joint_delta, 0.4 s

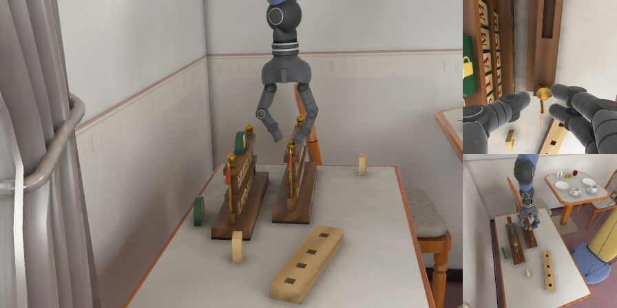R joints 88 54 -107 103 -72 -4 -24, 712 -373 203, -1 3 -100, -95 31 2, 26, tips 0 -25 177, 15 24 178, -15 24 178. Torso joints 864. Base. Camera 978 854 541, -10 -95 -29, -99 12 -5

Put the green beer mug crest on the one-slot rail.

R559454461422498559450499t500500500i500500500m500500500 T503 B500500500
